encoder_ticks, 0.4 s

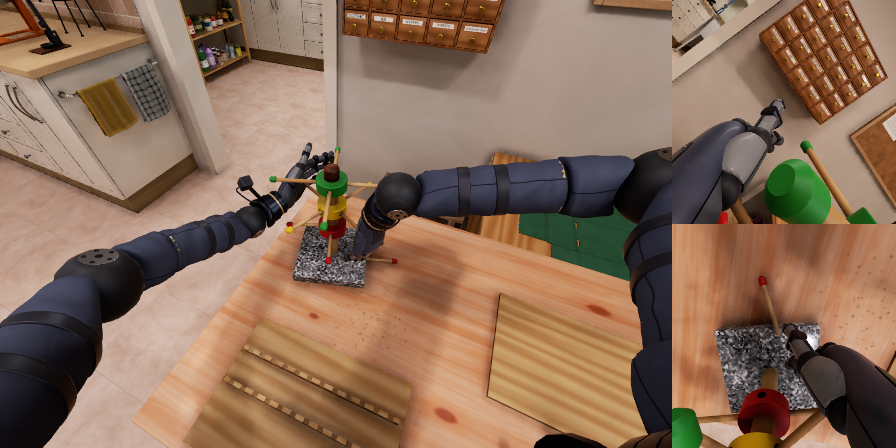R joints 89 43 -105 111 -115 56 46, 564 -117 156, 77 45 -46, -40 -23 -89, 0, tips 56 104 75, 21 106 124, 4 106 125, -12 107 121, -29 104 102. L joints 70 8 -107 43 -121 -43 -62, 687 -98 217, -11 -98 14, -99 9 -10, 0, tips 56 -104 75, 21 -106 124, 4 -106 126, -12 -107 122, -32 -102 104. Torso joints 669. Base. Head -10 47. Camera 127 -15 640, 67 -11 -73, -17 -99 0
3060,2542,848,3313,735,2686,2575,0,56,104,75,21,106,124,4,106,125,-12,107,121,-29,104,102,2841,2141,830,2535,672,1557,1342,0,56,-104,75,21,-106,124,4,-106,126,-12,-107,122,-32,-102,104,669,0,0,2048,1938,2582

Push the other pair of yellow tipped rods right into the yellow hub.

3064,2525,852,3289,754,2693,2565,0,56,104,75,21,106,124,4,106,125,-12,106,121,-29,104,103,2833,2140,845,2552,686,1574,1317,0,56,-104,75,21,-106,124,4,-106,126,-12,-107,122,-32,-104,103,669,0,0,2049,1938,2582
